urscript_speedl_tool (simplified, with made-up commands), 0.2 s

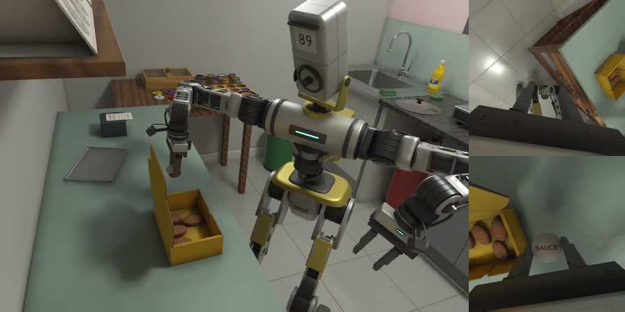R -159 624 985, -9 100 -3, -34 0 94, 52. L 344 557 557, -39 92 8, -78 -38 50, 44. Base. Camera 742, 4 49 87, 100 -7 0

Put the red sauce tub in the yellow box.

right: speedl(in_tool([-0.044, -0.275, 0.008, 0.00, -0.02, -0.04]), a=5)
right: rq_move(142)
left: speedl(in_tool([0.000, 0.000, 0.000, 0.00, 0.00, 0.00]), a=5)
left: rq_move(153)
set_base([0.000, 0.000, 0.00])
